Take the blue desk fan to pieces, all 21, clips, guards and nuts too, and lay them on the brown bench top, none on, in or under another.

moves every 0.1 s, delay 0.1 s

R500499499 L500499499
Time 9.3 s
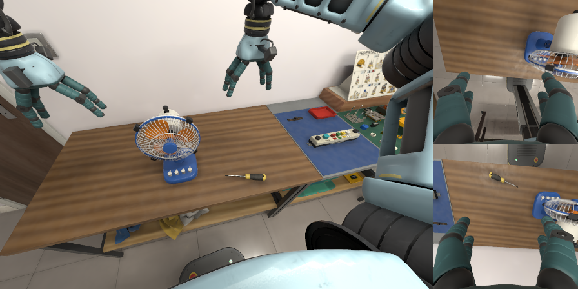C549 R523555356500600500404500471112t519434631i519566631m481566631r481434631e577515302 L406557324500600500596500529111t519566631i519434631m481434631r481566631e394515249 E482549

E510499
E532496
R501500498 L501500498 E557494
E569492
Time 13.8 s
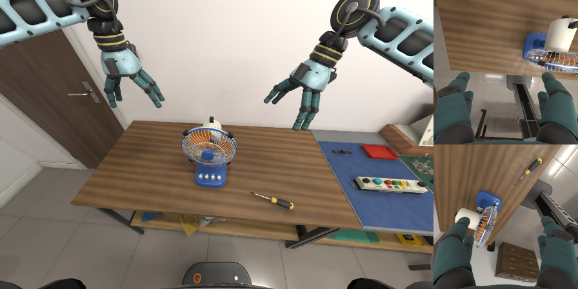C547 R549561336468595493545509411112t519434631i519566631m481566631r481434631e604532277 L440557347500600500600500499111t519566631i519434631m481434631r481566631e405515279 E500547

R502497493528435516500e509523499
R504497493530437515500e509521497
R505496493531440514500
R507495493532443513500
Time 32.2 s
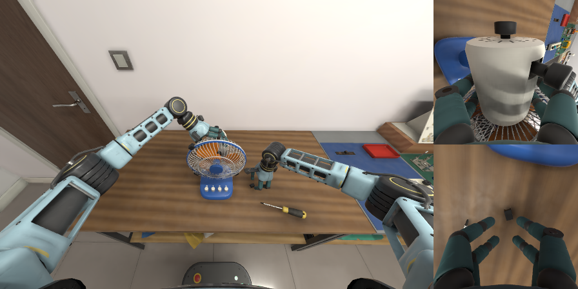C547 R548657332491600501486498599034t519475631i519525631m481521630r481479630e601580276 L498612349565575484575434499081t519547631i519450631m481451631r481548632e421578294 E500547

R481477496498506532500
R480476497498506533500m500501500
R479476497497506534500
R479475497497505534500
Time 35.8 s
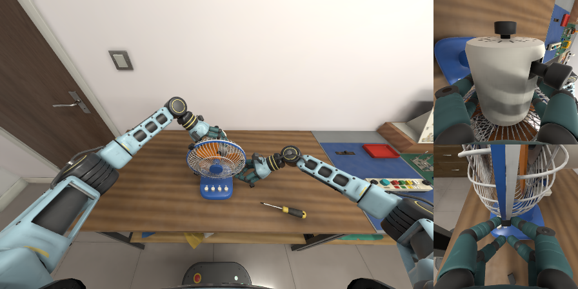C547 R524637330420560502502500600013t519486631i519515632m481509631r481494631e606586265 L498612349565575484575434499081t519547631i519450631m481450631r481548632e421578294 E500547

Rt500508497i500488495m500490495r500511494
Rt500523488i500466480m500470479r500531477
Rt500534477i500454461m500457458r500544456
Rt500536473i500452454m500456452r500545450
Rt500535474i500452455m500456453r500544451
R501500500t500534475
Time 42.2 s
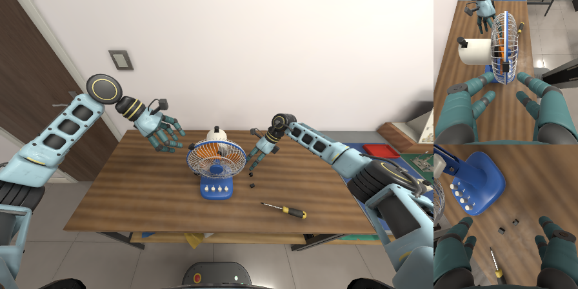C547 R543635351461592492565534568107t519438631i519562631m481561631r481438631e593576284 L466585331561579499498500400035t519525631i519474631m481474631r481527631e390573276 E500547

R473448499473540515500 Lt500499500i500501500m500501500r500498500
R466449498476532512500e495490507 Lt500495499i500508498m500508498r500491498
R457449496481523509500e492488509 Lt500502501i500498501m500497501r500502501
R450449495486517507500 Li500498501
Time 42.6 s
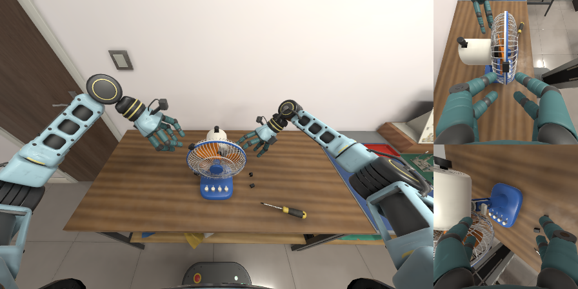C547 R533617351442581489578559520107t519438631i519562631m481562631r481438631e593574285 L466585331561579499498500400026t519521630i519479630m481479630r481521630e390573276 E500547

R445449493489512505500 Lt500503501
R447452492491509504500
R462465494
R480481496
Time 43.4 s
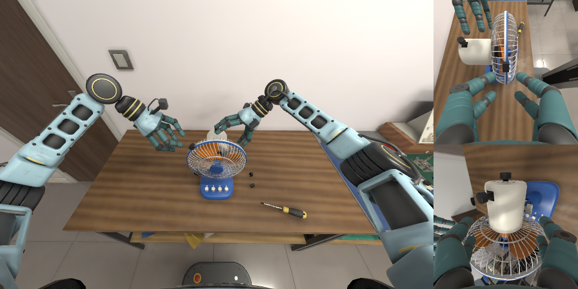C547 R513598349435575487576565499107t519438631i519562631m481562631r481438631e587568291 L466585331561579499498500400031t519524631i519477631m481476631r481524631e390573276 E500547

hold
hold
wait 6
R492509498 L507507499
R484519498 L514515499
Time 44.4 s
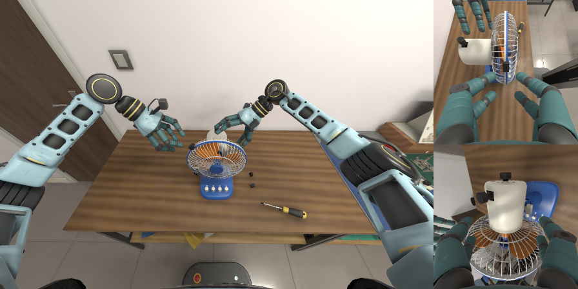C547 R513598349435575487576566499107t519438631i519562631m481562631r481438631e587568291 L466585331561579499498500400031t519524631i519477631m481476631r481524631e390573276 E500547

R479525497 L518520498
R479526498 L517519498
R480523498 L514515498
R481521497 L510510499
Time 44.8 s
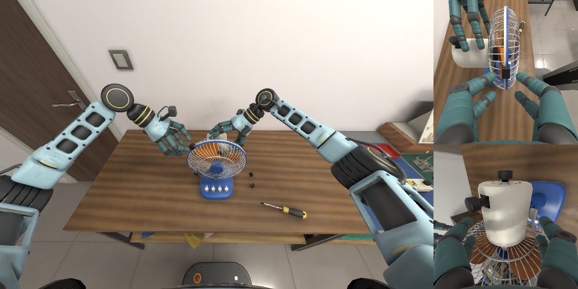C547 R506606349435575487576565499107t519438631i519562631m481562631r481438631e584571291 L471591331561579499498500400031t519524631i519477631m481476631r481524631e392575277 E500547

R485517497 L506506499
R490512498
R494506499
hold
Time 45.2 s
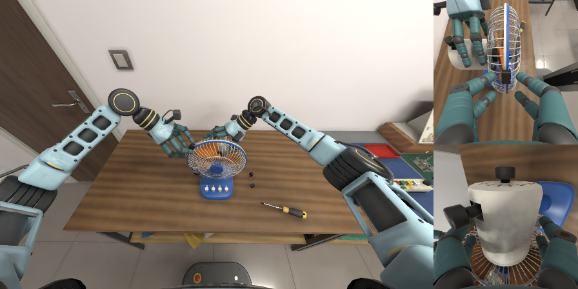C547 R501611349435575487576565499107t519438631i519562631m481562631r481438631e580574292 L473593331561579499498500400031t519524631i519477631m481476631r481524631e393576277 E500547

R500500498
hold
hold
hold
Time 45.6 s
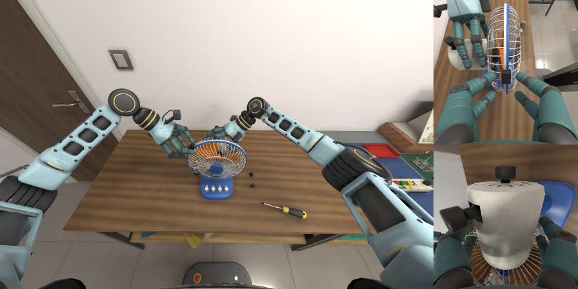C547 R500612349435575487576566499107t519438631i519562631m481562631r481438631e580574292 L473593331561579499498500400031t519524631i519477631m481476631r481524631e393577277 E500547

Rt500511500i500488500m500489500r500512500 Lt500494500i500505500m500505500r500495500
hold
Rt500510500i500489500m500490500r500511500 Lt500494500i500505500m500505500r500495500
Rt500509499i500490499m500490499r500510499 Lt500494500i500506500m500505500r500495500
Rt500506500i500490501m500491501r500510501 Lt500494500i500505500m500505500r500495500
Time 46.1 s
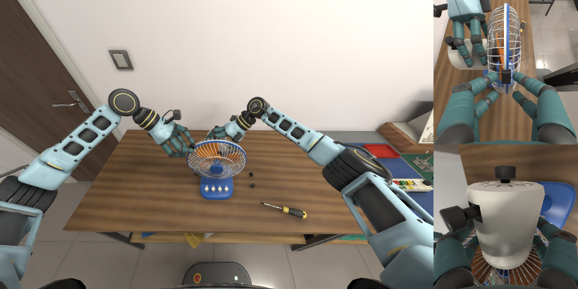C547 R501612349435575487576566499087t519449632i519552631m481552632r481448631e580574292 L473593331561579499498500400021t519518631i519481631m481480631r481519631e393577277 E500547

Rt500523500i500462497m500464498r500537497 Lt500494500i500505500m500505500r500495500
Rt500540494i500439483m500441485r500559484 Lt500499500i500505500m500505500r500495500
Rt500545490i500433475m500434477r500566476 Li500505500m500505500r500495500
Li500501500m500505500r500495500
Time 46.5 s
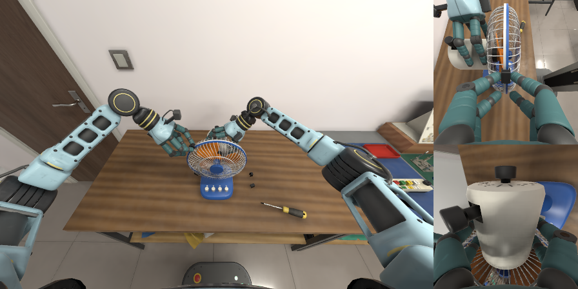C547 R501612349435575487576565499082t519452631i519550631m481549632r481451631e580574292 L473593331561579499498500400012t519514632i519486632m481486631r481514631e393576277 E500547

R501500499 Lm500505500r500495500
Lm500505500r500495500
Rt500543491i500434476 Li500500499m500505500r500495500
Lt500498499i500503499m500501500r500499500
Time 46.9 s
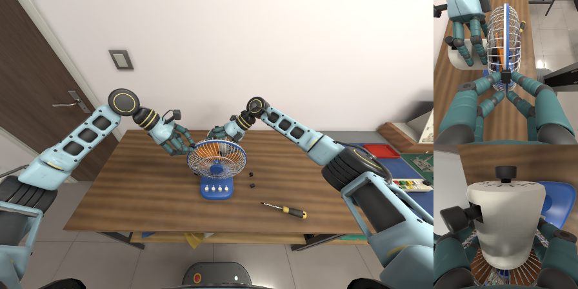C547 R500612349435575487576565499081t519452631i519550631m481549632r481452631e580574292 L473593331561579499498500400013t519515632i519486632m481491631r481508631e393577277 E500547

Rm500436478r500564477 Lt500483493i500525488m500521488r500479488
Lt500470482i500542470m500538469r500462468
Lt500463472i500549452m500545452r500455451
Lt500464473r500457452
R501502499 L499497499t500465474r500457453
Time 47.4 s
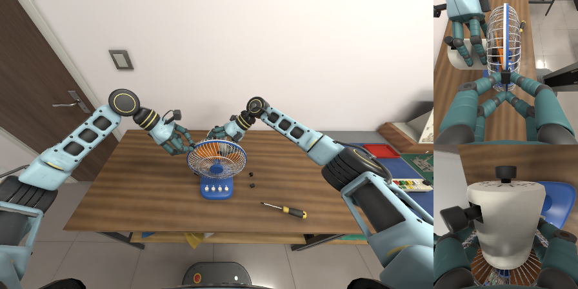C547 R500612349435575487576565499081t519452631i519550631m481549632r481452631e579574293 L473594331561579499498500400007t519512630i519488631m481495630r481504630e393577277 E500547

L498496499
L496494499m500543454
L494492499
L493491499
L494494499
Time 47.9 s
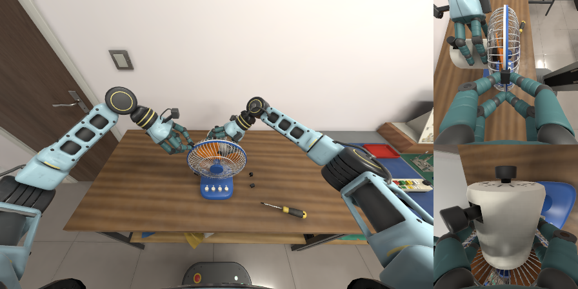C547 R501612349435575487576565499081t519452631i519550631m481549632r481452631e579574293 L472592331561579499498500400007t519511630i519488631m481495630r481504630e393576277 E500547

L497496500
hold
hold
L501499499
hold
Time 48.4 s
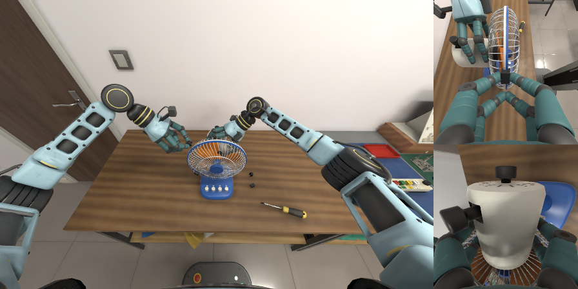C547 R500612349435575487576565499081t519452631i519549631m481549632r481452631e579574293 L470591332561579499498500400007t519511630i519488631m481495630r481504630e392575277 E500547

L499498499t500466476
L493490499
L485485498
L476498493499499504500e487491489
L470520487499498509500
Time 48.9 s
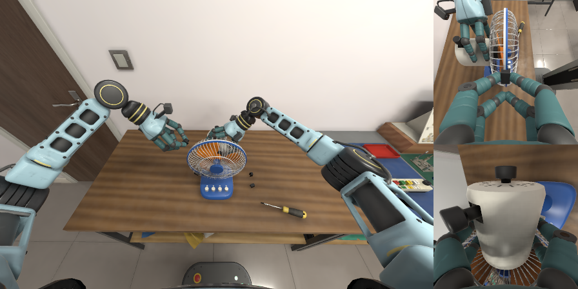C547 R500612349435575487576565499081t519452631i519549631m481549632r481452631e579574293 L468588331561579499498500400007t519511630i519488631m481495630r481504630e391574277 E500547

L466541480498497513500
L464553476498497515500
L462559475498497516500
L462561475498497516500
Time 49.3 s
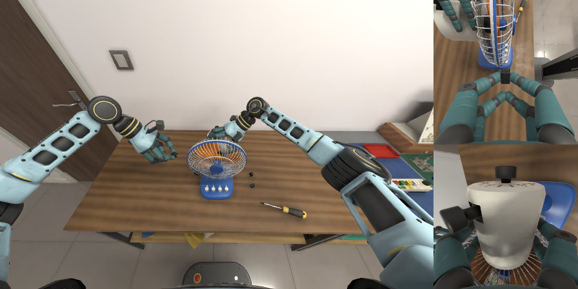C547 R501612349435575487576565499081t519452631i519549631m481549632r481452631e579574293 L455601326549587500502499400007t519511630i519488631m481495630r481504630e384573268 E500547

L462562474498496517500
L463561474498496517500
L463561474498496517500
L463561474499496517500
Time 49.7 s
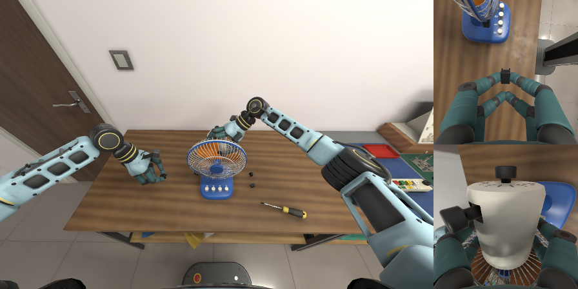C547 R501612349435575487576565499081t519452631i519549631m481549632r481452631e579574293 L442622318532595500507498400007t519511630i519488631m481495630r481504630e378572258 E500547

L462561474499496517500
L463561474499496517500i500549451
L463561475499496516500
L465560476500496515500
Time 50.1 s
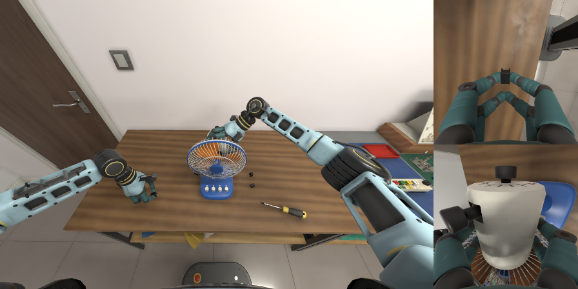C547 R501612349435575487576565499081t519452631i519549631m481549632r481452631e579574293 L429643309514599500512498401007t519511630i519488631m481495630r481504630e376571251 E500547

L474556481500497512500
L484549487500498508500
L493536494
L498522497
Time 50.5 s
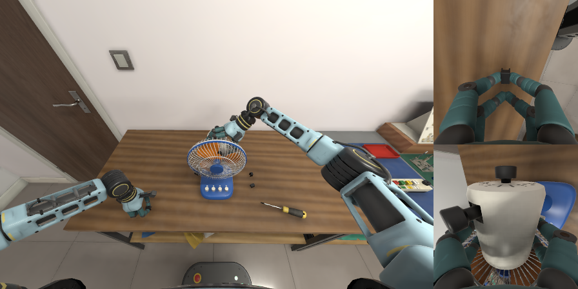C547 R501612349435575487576565499081t519452631i519549631m481549632r481452631e579574293 L419662304501600499515499401007t519511630i519488631m481495630r481504630e376575249 E500547

L500510499
L501504499
hold
hold
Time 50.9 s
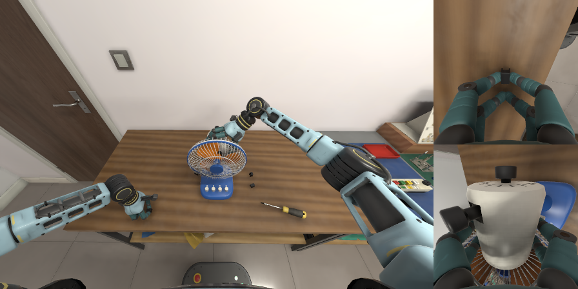C547 R501612349435575487576565499081t519452631i519549631m481549632r481452631e579574293 L419666303500600500516500401007t519511630i519488631m481495630r481504630e377577249 E500547

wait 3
L501499500
hold
hold
L501499500t500481490i500532480m500527481r500473481
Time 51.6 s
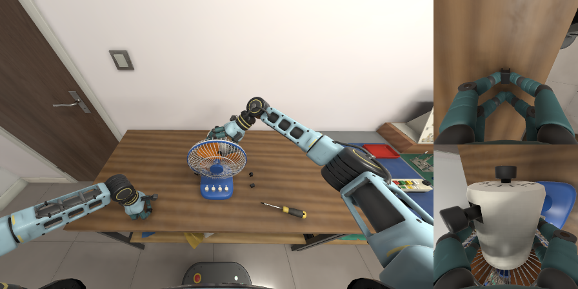C547 R501612349435575487576565499081t519452631i519549631m481549632r481452631e579574293 L419666304500600500516500401007t519511630i519488631m481495630r481504630e377577249 E500547

L501498500t500501500i500501500m500501500r500501500
L501497500t500502500i500498500m500498500r500502500
L501495500t500503500i500496500m500496500r500504500
L502484499t500510500i500490499m500486500r500513500
L505472501500500499500t500514500i500488499m500485500r500515500
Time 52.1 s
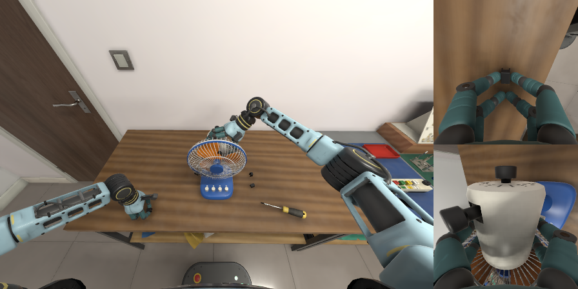C547 R501612349435575487576565499081t519452631i519549631m481549632r481452631e579574293 L419665304500600500516500401014t519515630i519484632m481492630r481508630e377577249 E500547

L517467510500502491500t500509501i500492500m500487501r500513501
L532468520501504482500t500502501i500497500r500508501
L544473528501505474500e504503513
L551475533501506469500m500498500
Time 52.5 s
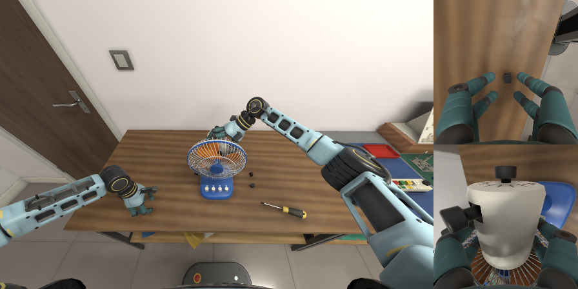C547 R501612349435575487576565499081t519452631i519549631m481549632r481452631e579574293 L426655308512599500513498401033t519525631i519475631m481478631r481522631e376574249 E500547

L554476534501506467500
L555476535502506467500
L556476535503505467500
L556477535504505467500
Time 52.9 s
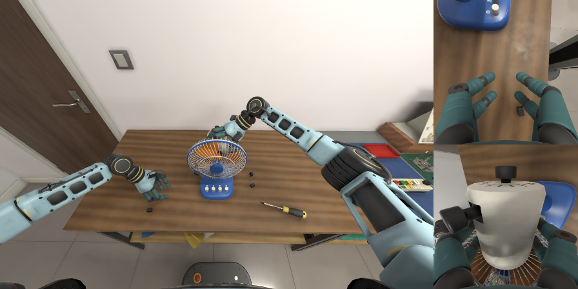C547 R501612349435575487576565499081t519452631i519549631m481549632r481452631e579574293 L442648317543590498506496400032t519524631i519475631m481476631r481523631e380578255 E500547

L556477536505504466500
L553479533505504468500
L539485524503502477500
L522492512502501487500
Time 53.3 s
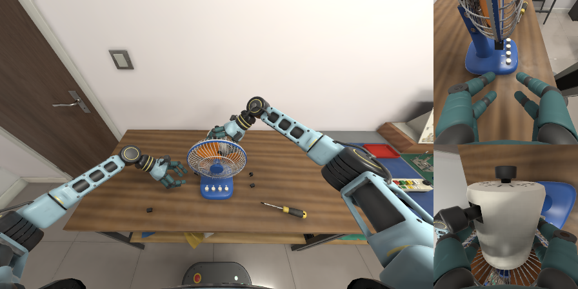C547 R501612349435575487576565499081t519452631i519549631m481549632r481452631e579574293 L462639330576565498498499400032t519524631i519475631m481476631r481523631e388588262 E500547

L508497504
hold
hold
hold
hold
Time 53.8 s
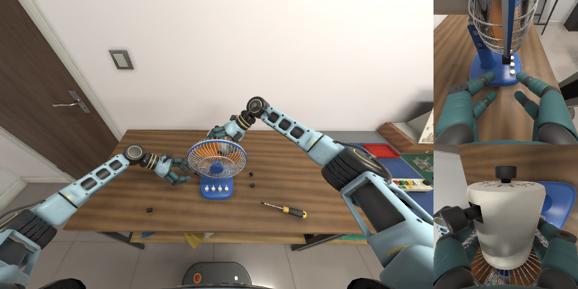C547 R501612349435575487576565499081t519452631i519549631m481549632r481452631e579574293 L466638332580560498498500400032t519524631i519475631m481476631r481523631e391591264 E500547

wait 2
L514499499
L525498498
L528498498
L521498499
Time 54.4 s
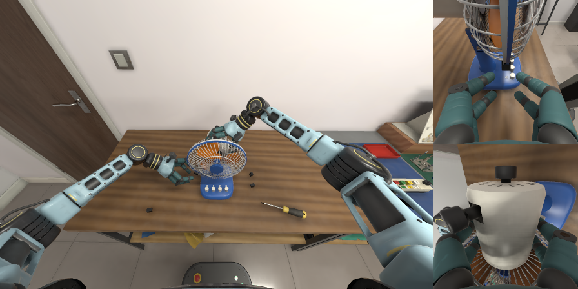C547 R501612349435575487576565499081t519452631i519549631m481549632r481452631e580574293 L469638332580560498498500400032t519524631i519475631m481476631r481523631e393592265 E500547

L511498499
hold
hold
hold
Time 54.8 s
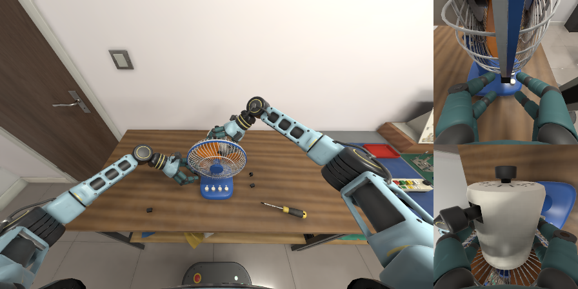C547 R500612349435575487576565499081t519452631i519549631m481549632r481452631e579574293 L474637332580560498498500400032t519524631i519475631m481476631r481523631e394592266 E500547

Lt500495500i500505500m500505500r500494500
hold
Lt500494500i500505500m500505500r500494500
Lt500494500i500505500m500505500r500494500
Lt500495500i500505500m500505500r500494500
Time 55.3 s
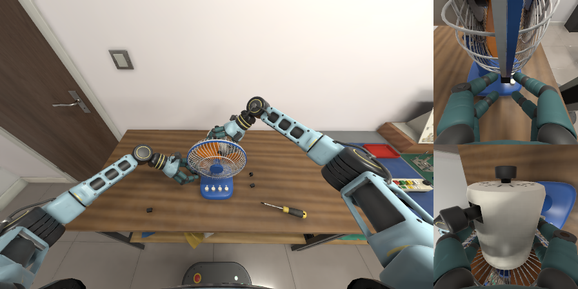C547 R500612349435575487576565499081t519452631i519549631m481549632r481452631e579574293 L474637332580560498498500400022t519518631i519480631m481481631r481518631e394592266 E500547

Lt500494500i500505500m500505500r500494500
Lt500494500i500505500m500505500r500494500
Lt500499500i500505500m500505500r500494500
L501500500i500501500m500505500r500494500
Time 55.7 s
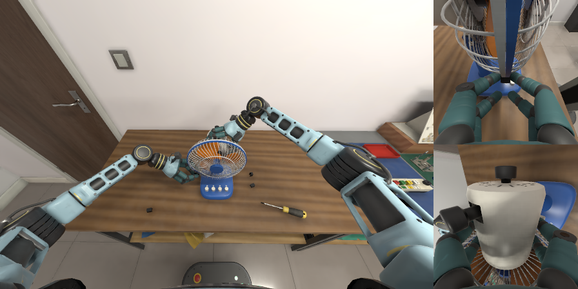C547 R501612349435575487576565499081t519452631i519549631m481549632r481452631e579574293 L474637331580560498498500400012t519513632i519485631m481487631r481511631e394592266 E500547

Lm500505500r500494500
Li500500499m500505500
Lm500505500
Lt500492497i500511496m500510496r500489495
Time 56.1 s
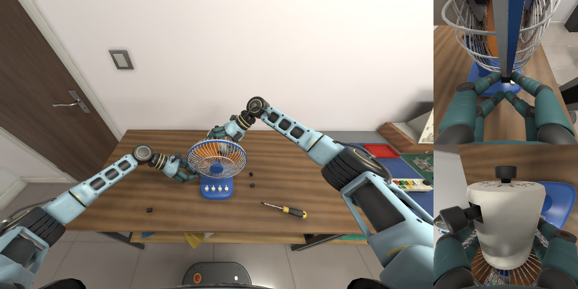C547 R500612349435575487576565499081t519452631i519549631m481549632r481452631e579574293 L474637332580560498498500400013t519514632i519485631m481491631r481506632e394593266 E500547

Lt500477488i500532482m500530480r500469478
Lt500466477i500546463m500543460r500456457
Lt500464473i500548455m500545452r500454449
hold
L499500500
L498501500
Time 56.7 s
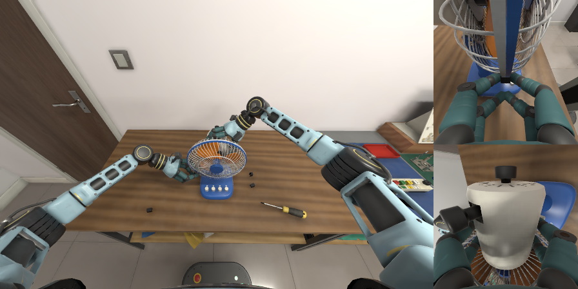C547 R500612349435575487576565499081t519452631i519549631m481549632r481452631e579574293 L474637332580560499498500400007t519511630i519488630m481494630r481503631e394593266 E500547

L497503500i500547454
L495505500
L492507500500499501500
L492507500
L495504499t500466475
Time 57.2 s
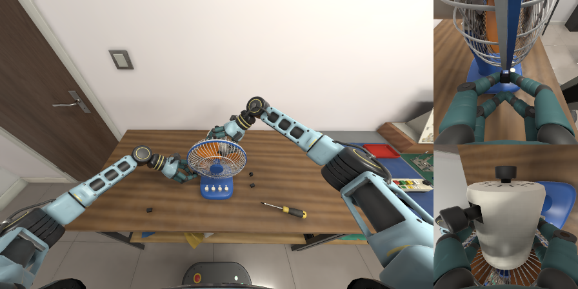C547 R501612349435575487576565499081t519452631i519549631m481549632r481452631e579574293 L472639332580560499499500400007t519511630i519488630m481494630r481503631e394593265 E500547

L498502499500500500500
hold
L501500499
hold
hold
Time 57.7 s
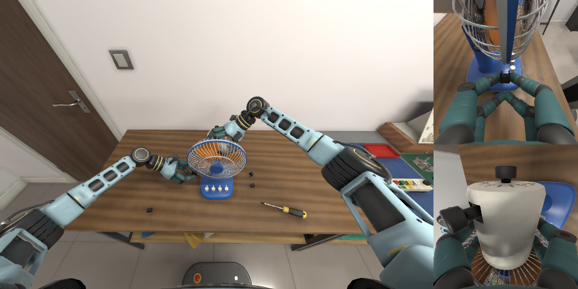C547 R500612349435575487576565499081t519452631i519549631m481549632r481452631e579574293 L471640332580560499499500400007t519511630i519488630m481494630r481503631e394593265 E500547

hold
L490497499501501501500
L479495497503503503500
L471500490510509511500
L470508483518517519500
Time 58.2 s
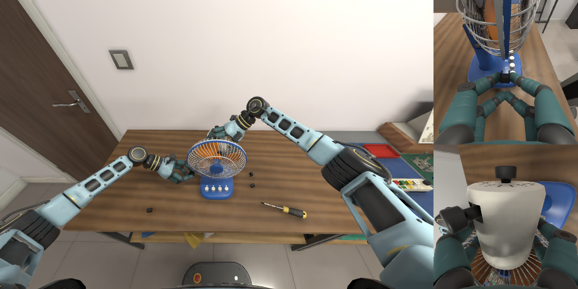C547 R500612349435575487576565499081t519452631i519549631m481549632r481452631e579574293 L467639331579562499497502400007t519511630i519488630m481494630r481503631e392592264 E500547

L471516477524525526500
L471519474525530529500
L471521473524534531500
L471521472521536531500
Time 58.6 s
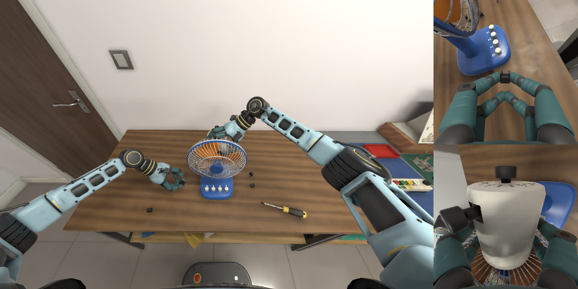C547 R501612349435575487576565499081t519452631i519549631m481549632r481452631e579574293 L457645324558582499466523409007t519511630i519488630m481494630r481503631e386587261 E500547

L472521473517538531500e493487500
L472521473514539531500
L473521473510539531500t500466476i500548453
L474523475507537529500
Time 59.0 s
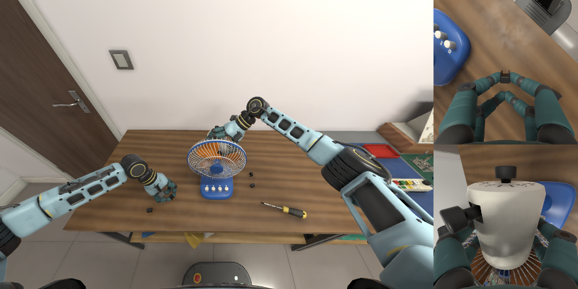C547 R501612349435575487576565499081t519452631i519549631m481549632r481452631e579574293 L446653315525597500424520438007t519511630i519488630m481494630r481503631e383582259 E500547

L481527481504529522500
L489531488501518514500
L495527494500509508500
L499519497
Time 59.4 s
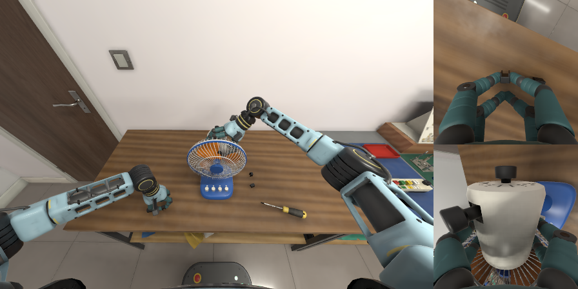C547 R501612349435575487576565499081t519452631i519549631m481549632r481452631e579574293 L439662309502600500406502466007t519511630i519488630m481494630r481503631e384583260 E500547

hold
L501504499
hold
hold
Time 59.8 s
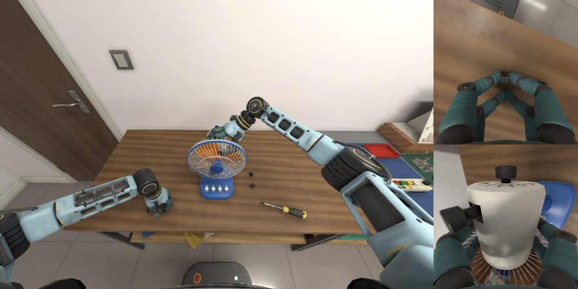C547 R501612349435575487576565499081t519452631i519549631m481549632r481452631e579574293 L439666309499600500405500468007t519511630i519488630m481494630r481503631e386585261 E500547

hold
R501498499 L501499499t500473484i500541467m500538467r500461465
R501495499500501501500 L501498499t500490496i500517492m500515492r500484491
R503494498500505501500 L501497500t500501500i500499500m500499500r500501500
R504494498500510501500 L501494499t500503500i500497500m500497500r500503500
R506494497500516501500 L501482499t500504500i500495500m500496500r500505500
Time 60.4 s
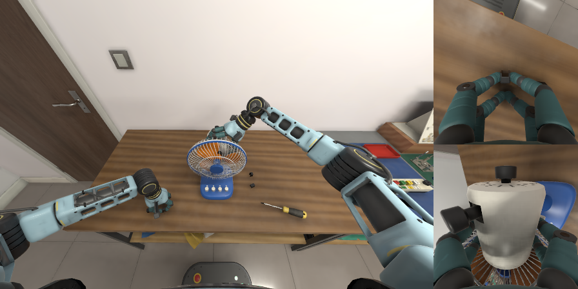C547 R501612349435575488576565498081t518453631i519550631m481550632r481452632e580574292 L439666309500600500405500468009t519512630i519486631m481493631r481504631e386585260 E500547

R507495496500519501500t500543491i500434477m500436478r500562477 L501470498t500512500i500488500m500486500r500517500
R507495494500522501500 L500472498t500512500i500490500
R508495494500524501500i500435477m500437479 Lt500505501i500496500m500489500
R507495493500526501500 L500494498
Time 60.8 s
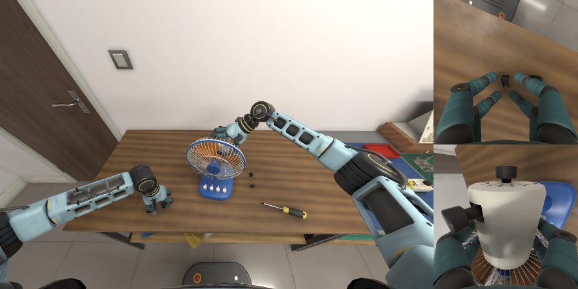C547 R502611348434575501574565483081t518453631i519550631m481550632r481453632e587574288 L439658308500600500405500468029t519523630i519477631m481482631r481517631e383582259 E500547

R508495493500527501500t500542492i500435478m500437480r500561479
R508495492500529501500
R508495491500530501500
R507496490500531501500
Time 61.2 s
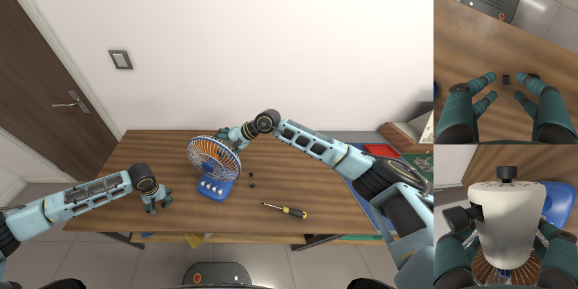C547 R505612347438575521566565462081t518453631i519551631m481550632r481453632e595574283 L439657308500600500405500468029t519523631i519477631m481477631r481522631e383582259 E500547

R506496489500531501500
R505496488500531501500m500436479r500560478
R504496488500531501500
R503496488500531501500
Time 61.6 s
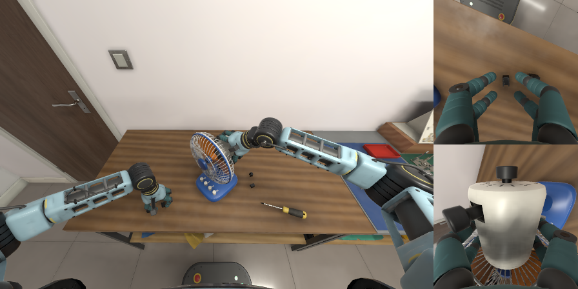C547 R507611345448575541548565441081t518453631i519551631m481550632r481453632e600574280 L439657308500600500405500468029t519523631i519477631m481477631r481523631e383582259 E500547

R502495489501530501500
R501496490501529500500
R501495490501527500500
R500496490500525501500
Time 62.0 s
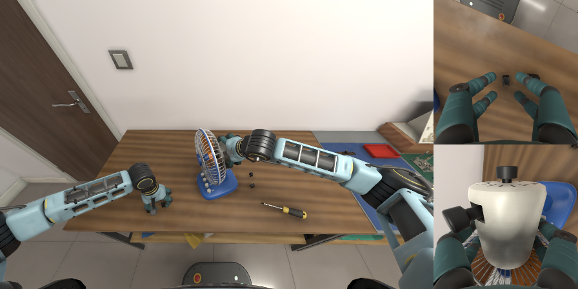C547 R508611342465575556526565429081t518453631i519551631m481551632r481453632e597577281 L439657309500600500405500468029t519523631i519477631m481477631r481523631e383582259 E500547

R501492490501522501500m500437480
R501493491501520501500
R500494492501517500500
R499497493500511501500m500436479r500560479
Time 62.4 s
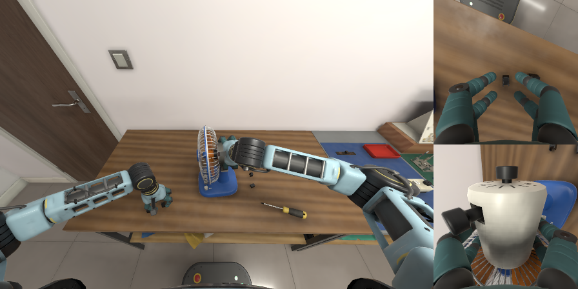C547 R508611339481575564506566425081t518454631i519551631m481551632r481453632e592579283 L439657308500600500405500468029t519523631i519477631m481477631r481523631e383582259 E500547

R500499495
R500502496500502501500
R500503497
R499503498i500434477r500560478
